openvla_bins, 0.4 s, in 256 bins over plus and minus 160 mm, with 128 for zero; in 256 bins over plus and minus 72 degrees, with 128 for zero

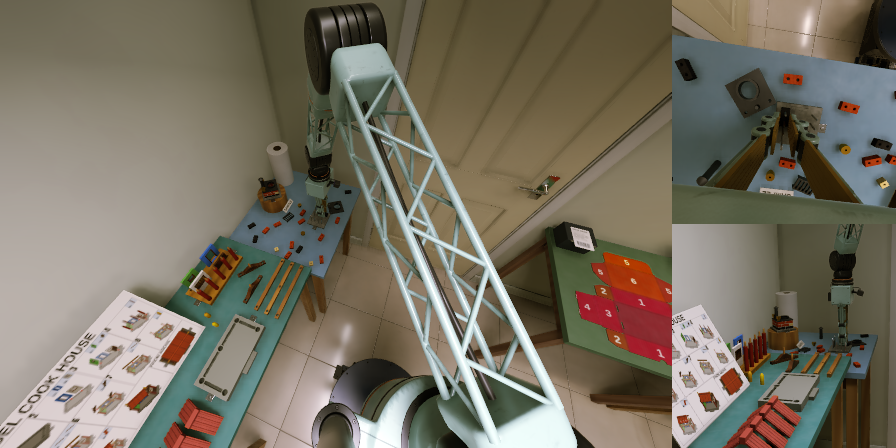R -66 -63 1146, 0 58 82, -35 77 -54, 16. Camera 944, 0 -57 -82

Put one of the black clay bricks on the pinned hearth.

128 129 130 128 128 128 13
